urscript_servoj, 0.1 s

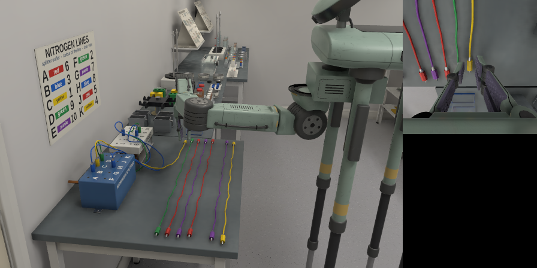R joints -17 94 88 94 -94 -89 12, 691 -287 807, 0 -5 -100, 100 0 0, 22. Torso joints 596. Base. Camera 417 1201 1443, 12 -92 -38, -99 -14 1
servoj([-0.2904, 1.6328, 1.5345, 1.6479, -1.6420, -1.5547, 0.2101])
rq_move(208)
set_torso([0.596])
set_base([0.000, 0.000, 0.0000])

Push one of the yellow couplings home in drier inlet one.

servoj([-0.3044, 1.5968, 1.5608, 1.6637, -1.6041, -1.5311, 0.2191])
set_base([0.000, 0.000, 0.0002])
